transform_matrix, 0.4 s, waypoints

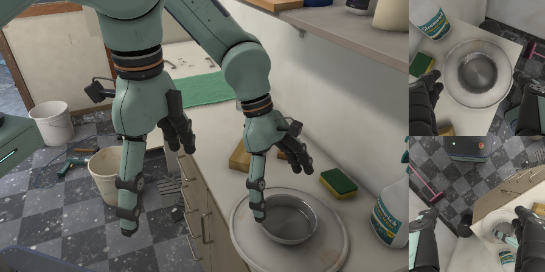R 593 118 266, 0 0 -100, 0 100 0, 152, tips 0 -92 177, 15 90 178, -15 90 178. L 775 297 121, 37 -15 -92, -39 -92 0, 152, tips 0 88 176, 15 -86 178, -15 -86 178. Camera 786 -177 584, -29 76 -58, 94 33 -5
right matrix: -1.000 0.001 -0.001 0.593 0.001 1.000 0.000 0.118 0.001 0.000 -1.000 0.266; gripper: 0.152; thumb: 0.000 -0.092 0.177; index: 0.015 0.090 0.178; middle: -0.015 0.090 0.178
left matrix: 0.843 -0.391 0.370 0.775 -0.360 -0.921 -0.153 0.297 0.401 -0.004 -0.916 0.121; gripper: 0.152; thumb: 0.000 0.088 0.176; index: 0.015 -0.086 0.178; middle: -0.015 -0.086 0.178

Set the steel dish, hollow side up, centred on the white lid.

right matrix: -1.000 0.000 0.000 0.593 0.000 1.000 0.000 0.118 0.000 0.000 -1.000 0.266
left matrix: 0.844 -0.392 0.366 0.749 -0.360 -0.920 -0.154 0.307 0.397 -0.001 -0.918 0.154; gripper: 0.151
